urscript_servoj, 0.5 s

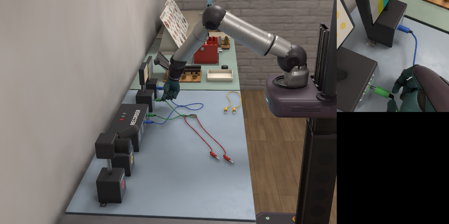R joints 3 62 -32 83 51 28 43, 623 -222 41, 34 43 -83, 0 -89 -46, 4, tips 17 33 106, 18 61 108, 7 43 71, -10 41 61, -22 40 56. Torso joints 803. Base. Camera 358 1635 864, 12 -90 -42, -99 -11 -4
servoj([0.0499, 1.0830, -0.5593, 1.4464, 0.8840, 0.4913, 0.7500])
rq_move(243)
set_thumb([0.017, 0.033, 0.106])
set_index([0.018, 0.061, 0.108])
set_middle([0.007, 0.043, 0.071])
set_ring([-0.010, 0.041, 0.061])
set_little([-0.022, 0.040, 0.056])
set_torso([0.803])
set_base([0.000, 0.000, 0.0000])

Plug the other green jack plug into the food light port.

servoj([0.0502, 1.0861, -0.5607, 1.4408, 0.8826, 0.4948, 0.7533])
rq_move(255)
set_thumb([0.018, 0.038, 0.106])
set_index([0.019, 0.055, 0.107])
set_middle([0.006, 0.043, 0.074])
set_ring([-0.010, 0.040, 0.066])
set_little([-0.021, 0.039, 0.059])
set_base([0.000, 0.000, 0.0004])
